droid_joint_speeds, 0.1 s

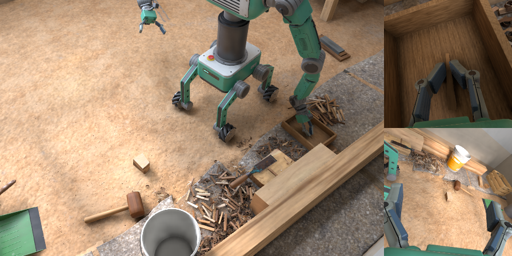R joints 132 74 -22 127 55 -42 -30, 274 -326 525, 48 82 -31, 86 -38 33, 116. L joints -22 27 114 40 140 -57 5, -106 552 58, 19 70 -69, 97 -26 0, 8. Torso joints 6. Base. Camera 1217 881 1613, -44 -43 -78, -69 72 -1

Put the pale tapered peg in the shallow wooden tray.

[0.00, 0.00, 0.00, 0.00, 0.00, 0.00, 0.00, 0.00, 0.00, 0.00, 0.00, 0.00, 0.00, 0.00, 0.00, 0.80, 0.000, 0.000, 0.000, 0.00]
